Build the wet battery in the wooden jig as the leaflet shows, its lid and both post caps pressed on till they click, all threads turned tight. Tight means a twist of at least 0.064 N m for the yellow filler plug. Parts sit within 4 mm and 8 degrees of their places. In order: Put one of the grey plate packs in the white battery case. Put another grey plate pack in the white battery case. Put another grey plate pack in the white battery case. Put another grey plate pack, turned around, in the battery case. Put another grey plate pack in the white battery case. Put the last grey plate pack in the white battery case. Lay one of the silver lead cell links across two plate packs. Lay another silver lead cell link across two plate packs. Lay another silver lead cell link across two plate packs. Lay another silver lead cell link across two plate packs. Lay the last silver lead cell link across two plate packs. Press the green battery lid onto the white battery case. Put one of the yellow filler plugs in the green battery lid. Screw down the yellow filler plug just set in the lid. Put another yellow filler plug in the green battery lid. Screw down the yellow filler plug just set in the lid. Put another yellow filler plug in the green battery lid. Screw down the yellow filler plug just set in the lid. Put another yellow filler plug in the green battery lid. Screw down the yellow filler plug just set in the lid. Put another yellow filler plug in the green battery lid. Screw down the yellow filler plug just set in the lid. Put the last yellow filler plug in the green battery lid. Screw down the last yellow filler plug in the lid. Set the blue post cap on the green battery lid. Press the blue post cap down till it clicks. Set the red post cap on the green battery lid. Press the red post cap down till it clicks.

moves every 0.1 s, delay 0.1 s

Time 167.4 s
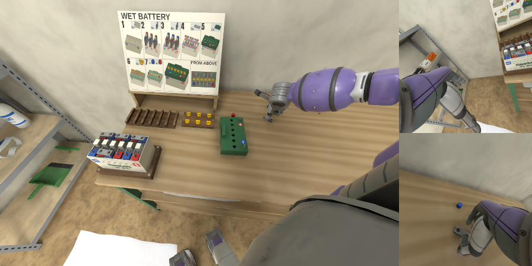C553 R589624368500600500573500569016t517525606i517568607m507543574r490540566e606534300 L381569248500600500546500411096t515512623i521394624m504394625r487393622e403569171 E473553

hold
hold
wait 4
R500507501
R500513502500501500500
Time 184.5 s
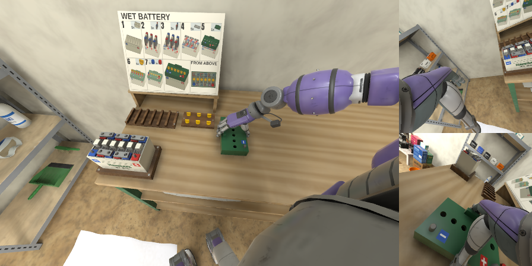C553 R538624340501600500400501506096t515482620i521614620m504605625r488604621e606533300 L381569248500600500546500411096t515512623i521394624m504394625r487393622e403569171 E473553

R500500500t499524505i500488504m500495501
Rt499523505i500488504m500492501r500495501
Rt499520504m500490501
hold
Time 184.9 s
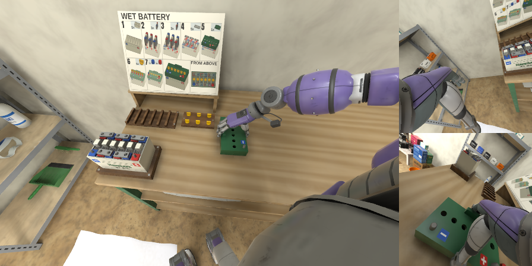C553 R538624340501600500400501507096t515488622i521609622m504606625r488606621e606533300 L381569248500600500546500411096t515512623i521394624m504394625r487393622e403569171 E473553

Ri500491503r500494501
hold
hold
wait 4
Rt497520503r501493502
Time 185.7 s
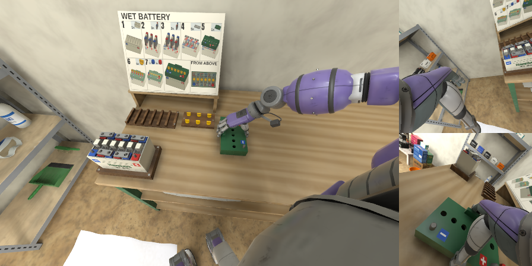C553 R538624340501600500400501507096t516486622i521609622m504606625r487605621e606533300 L381569248500600500546500411096t515512623i521394624m504394625r487393622e403569171 E473553

hold
R500498499
R498493499
R492484498500503502500
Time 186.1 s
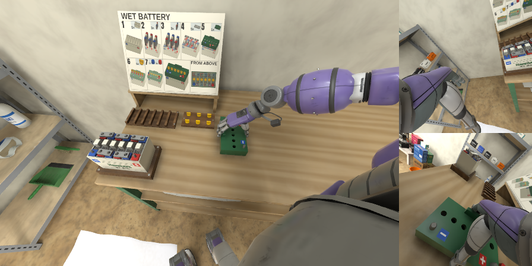C553 R538623339502600500400502506096t516487622i521610621m504607625r488606621e606533300 L381569248500600500546500411096t515512623i521394624m504394625r487393622e403569171 E473553

R486475496500506501500
R476470493500511501500t496518502m501488501
R467469491500515500500
R461472490500517500500
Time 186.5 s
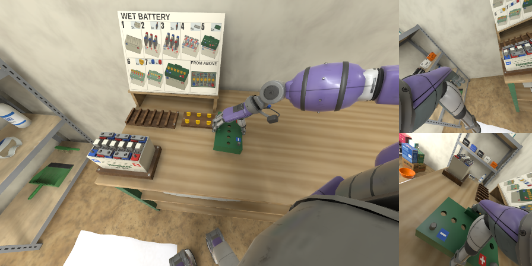C553 R530613337500600500402500518096t516487622i521610621m504607625r488607621e608532297 L381569248500600500546500411096t515512623i521394624m504394625r487393622e403569171 E473553

R457475489500518500500
R456477488500519500500
R454476488500521501500
R454476489500521501500t495517502
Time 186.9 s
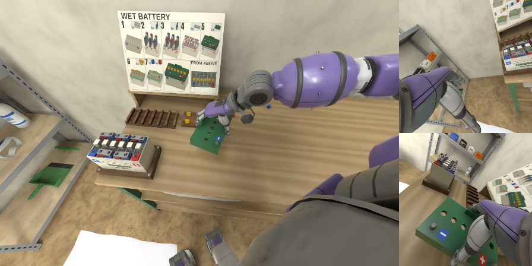C553 R512602332501600500410501544096t516488623i521610621m504607625r488607621e604530303 L381569248500600500546500411096t515512623i521394624m504394625r487393622e403569171 E473553

R453476488500521501500
R454477488500520501500e452493535
R453478487500521501500
R452480487500521500500
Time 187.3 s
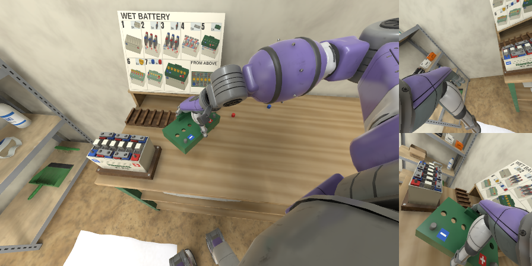C553 R492592327500600500427500569096t515488622i521610621m504607625r488607621e587528317 L381568248500600500546500411096t515512623i521394624m504394625r487393622e403569171 E473553

R452483487500521500500
R451487487500521500500e423494518
R451490487500522500500t495516502e420495509
R450492486500522500500e421493501
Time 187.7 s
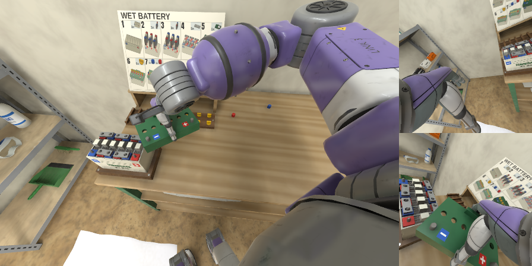C553 R471585322500600500452500588096t515488622i521610621m504607625r488607621e557526328 L381568248500600500546500411096t515512623i521394624m504394625r487393622e403569171 E473553

R449495486500522500500e423495493
R448497486501522500500e425499486
R449499486501521500500e431504480
R452503486500520501500e438508475
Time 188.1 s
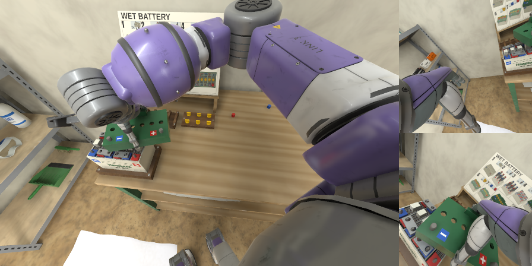C553 R450584317501600500484500599096t514487622i521610621m504607625r488607621e524525326 L381569248500600500546500411096t515512623i521394624m504394625r487393622e403569171 E473553

R457507487500518501500
R468513491501514501500
R480518494501509500500e475519484
R489515497500505500500
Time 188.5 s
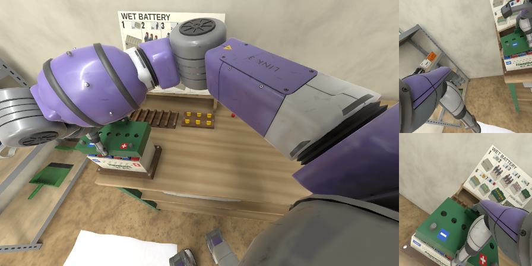C553 R433588312500600500508500600096t514487622i521610621m504607625r488607621e502529316 L381569248500600500546500411096t515512623i521394624m504394625r487393622e403569171 E473553

R496510499t496515502m500487502r501491502
R499504500
hold
R500500501
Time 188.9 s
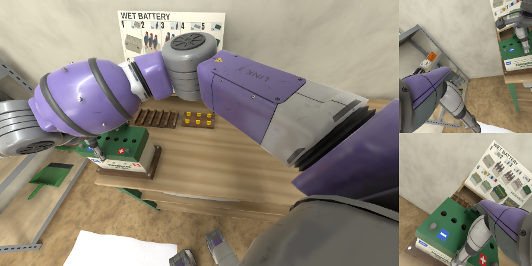C553 R431592311500600500511500599096t514487622i521610621m504607625r488607621e498534313 L381568248500600500546500411096t515512623i521394624m504394625r487393622e403569171 E473553

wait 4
R501500500
R501503500t497515502i499489503r501490503
R501505500
R500505500
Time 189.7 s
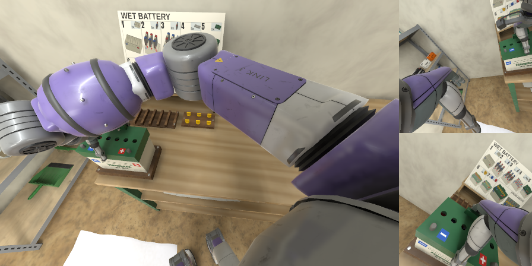C553 R432592312500600500511500599096t514487622i521610621m504607625r488607621e498534314 L381568248500600500546500411096t515512623i521394624m504394625r487393622e403569171 E473553

R500505500e501507499
Re501508499
hold
R500504499
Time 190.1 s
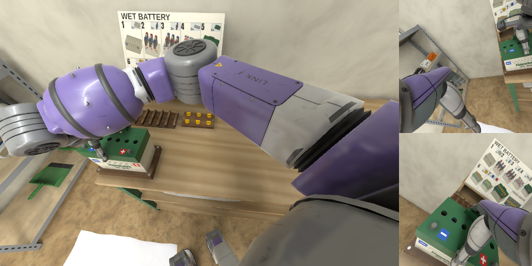C553 R431594312500600499511501599096t515487622i521609621m504607625r488607622e498536314 L381569248500600500546500411096t515512623i521394624m504394625r487393622e403569171 E473553

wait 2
R500505499
R500506499
hold
R500506499
hold
